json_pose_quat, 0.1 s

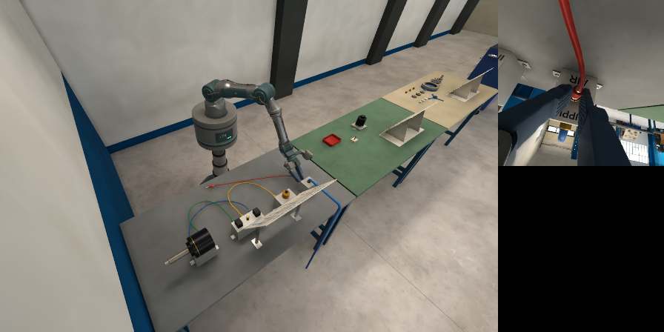R 749 285 60, 76 8 -64, -11 99 0, 15. Base. Camera 1396 -538 1196, -59 37 -72, 51 86 2
{"arm": {"position": [0.749, 0.285, 0.060], "rotation": [0.422, -0.049, 0.905, 0.023], "gripper": 0.015}, "base": [0.000, 0.000, 0.000]}

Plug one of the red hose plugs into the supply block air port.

{"arm": {"position": [0.759, 0.286, 0.064], "rotation": [0.431, -0.050, 0.901, 0.026], "gripper": 0.000}}
